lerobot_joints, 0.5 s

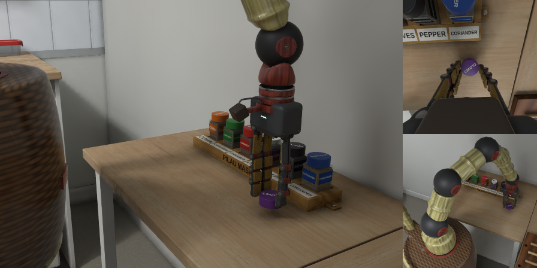R joints 2 31 42 83 0 24 -23, 586 -19 53, 1 0 -100, 37 -93 1, 47. Torso joints 322. Base. Camera 325 -761 416, 16 94 -31, 99 -16 1
{"j1.pos": 1.9, "j2.pos": 30.6, "j3.pos": 41.9, "j4.pos": 83.1, "j5.pos": -0.4, "j6.pos": 23.6, "j7.pos": -23.0, "grip.pos": 35, "t1.pos": 322.1, "forward.pos": 0.0, "left.pos": 0.0, "turn_left.pos": 0.0}

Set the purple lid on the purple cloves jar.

{"j1.pos": -5.8, "j2.pos": 25.8, "j3.pos": 37.6, "j4.pos": 83.5, "j5.pos": 0.1, "j6.pos": 32.3, "j7.pos": -15.7, "grip.pos": 32, "t1.pos": 322.1, "forward.pos": 0.0, "left.pos": 0.0, "turn_left.pos": 0.0}
